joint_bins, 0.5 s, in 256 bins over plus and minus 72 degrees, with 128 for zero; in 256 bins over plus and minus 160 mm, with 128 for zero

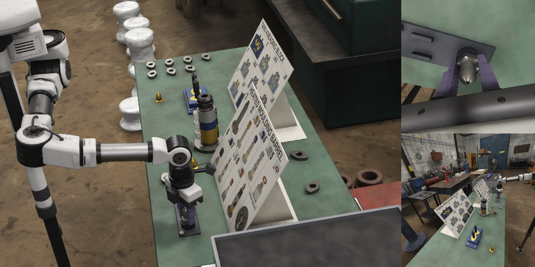R joints 112 87 -101 99 -95 80 -28, 475 -453 38, 0 1 -100, 27 -96 -1, 30. Torso joints 673. Base. Camera 128 -1751 1166, 25 80 -54, 93 -36 -10

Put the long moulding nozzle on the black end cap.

128 134 134 132 134 133 124 0 128 128 128 128
